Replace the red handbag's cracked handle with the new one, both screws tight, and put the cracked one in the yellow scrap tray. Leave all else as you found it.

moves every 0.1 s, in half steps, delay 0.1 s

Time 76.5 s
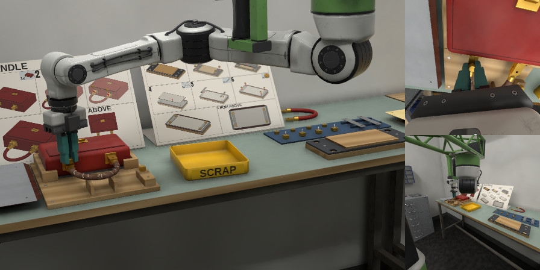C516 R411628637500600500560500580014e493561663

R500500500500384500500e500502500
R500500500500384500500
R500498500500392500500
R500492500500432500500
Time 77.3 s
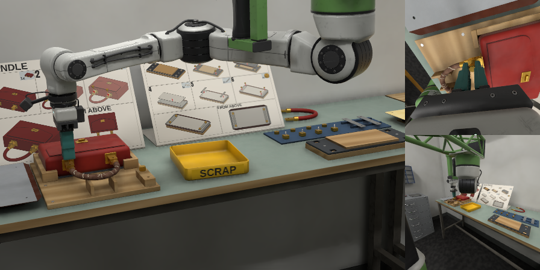C516 R411623637500600500469500595014e493560664

R502480499
R500490500
hold
hold
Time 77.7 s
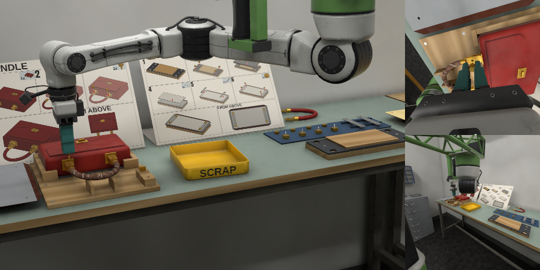C516 R411621637500600500469500595014e493559664

hold
R509498496
R523498493
R546498491
R567498485e536486555
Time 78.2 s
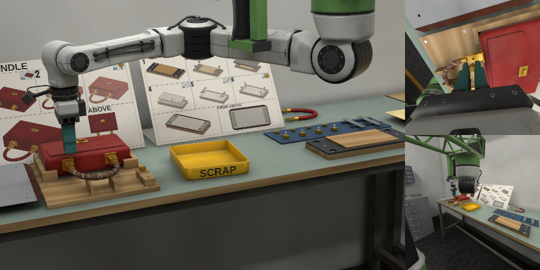C516 R414621636500600500469500595014e496558669

R585498480499498498500e545482560
R598500475e546482557
R604500475499498498500
R604500475
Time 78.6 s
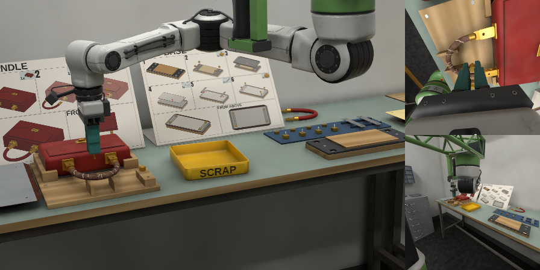C516 R433621632500600500468499595014e506554681

R602500475499498498500
R598502477e540488536
R583512481499498498500e532492528
R561524485
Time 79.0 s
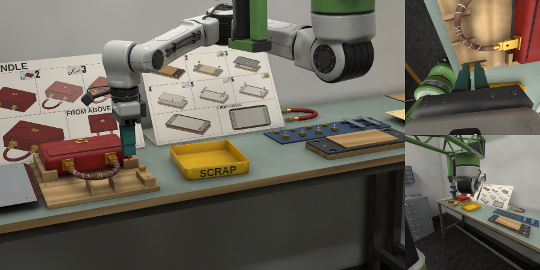C516 R456622627500600500467500594014e514552689

R533528491
R514524497
R504514499
hold
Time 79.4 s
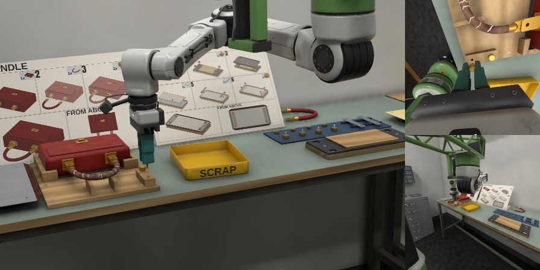C516 R460627626500600500467500594014e515555691

hold
hold
R500506500
R498512501
R497516499
